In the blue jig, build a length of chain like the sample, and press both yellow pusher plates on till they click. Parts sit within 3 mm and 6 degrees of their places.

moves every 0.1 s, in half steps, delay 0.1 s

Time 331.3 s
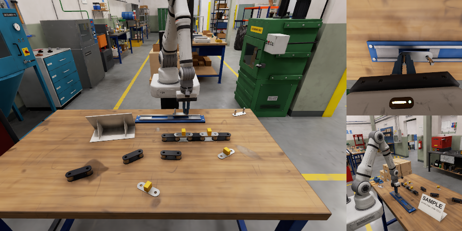C530 R519624469500600500400500494009e508479503

R499512502500500506500 B500500500
R499526502499500510500
R502532501500500508500
R502526501501500504500
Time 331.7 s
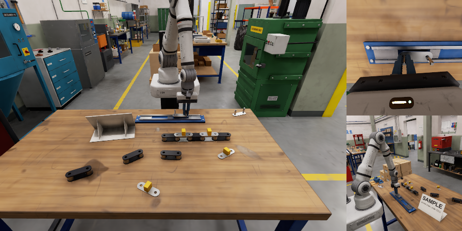C530 R519627469496600500400496494009e510481500

R502516501
R506506502
R506502502499500496500
R502504501499500489513
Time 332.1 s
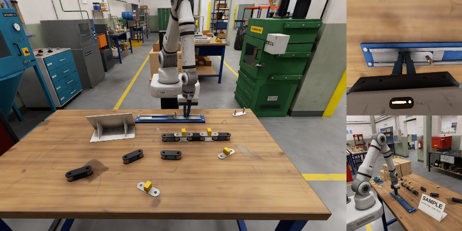C530 R519630469495600500400495494009e512484497

hold
hold
hold
hold
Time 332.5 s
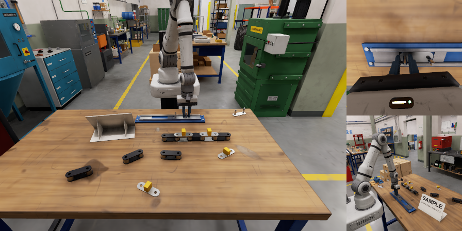C530 R520631469500600500400500494022e511484496

hold
hold
hold
R498484499
R502466501500500500510
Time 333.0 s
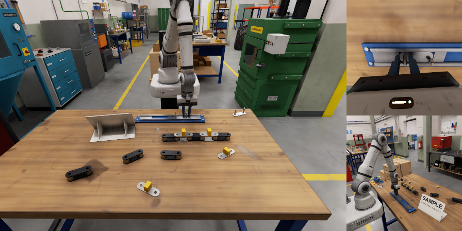C530 R519631469500600500400500494022e511484496

R514446502500496500500
R533440508500488500500
R566450511500480500500
R593466517500474500500
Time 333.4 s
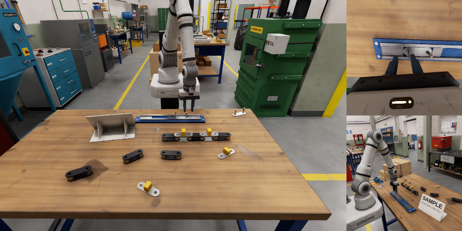C530 R522621469500600500400500490032e510478505

R609482519502470501500
R613492521501470498500
R613498521501470498500
R612500522501470498500
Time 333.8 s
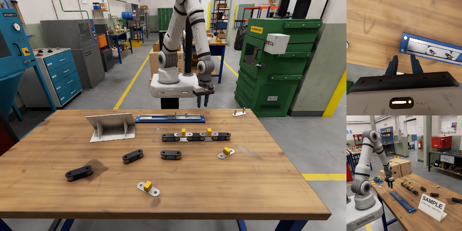C530 R545617474500600500405500469032e519477512

R615500521501470498500
R615500521501470498500
R615500521501470498500
R613502521500470500500
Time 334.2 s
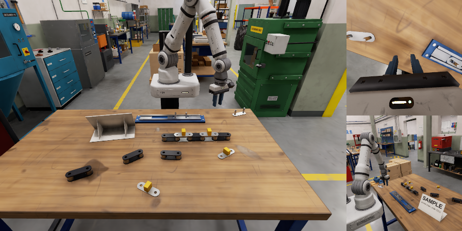C530 R568616478500600500414500449032e531480514

R613502521500470500500
R613502521501470498500
R613504521501470498500
R607510519501472498500
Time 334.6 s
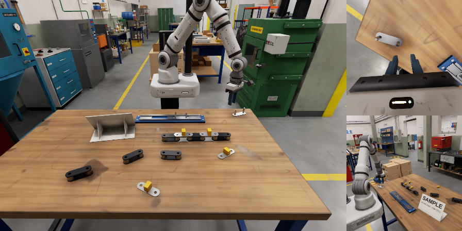C530 R591617482500600500426500432032e542485516

R593518517501476498500
R575522514501480498500
R547524510501486498500
R524520505500492500500
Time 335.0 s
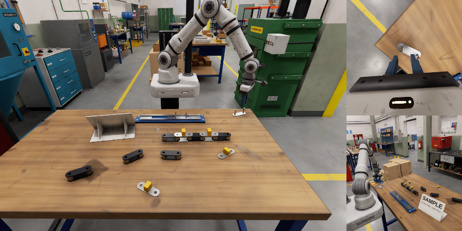C530 R608620485500600500437500422032e553493517

R506512500
hold
R500500500501500498500
hold
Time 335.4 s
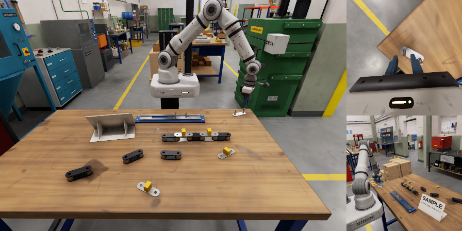C530 R611622485500600500440500420032e556496517

hold
hold
R501512498500498500500
R501526496500498500494
R501542496
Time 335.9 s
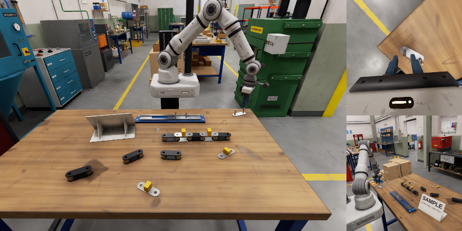C530 R611623486500600500441500419032e557496517

R500546500500500500487
R499538502
R499526502
R500512500
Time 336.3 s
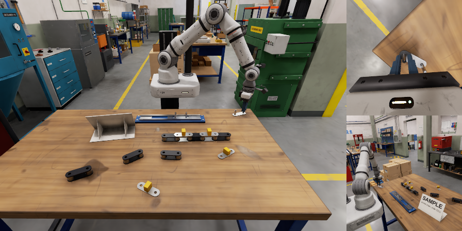C530 R611631485500600500441500419017e560501514

hold
hold
R500500500500500500483
hold
hold
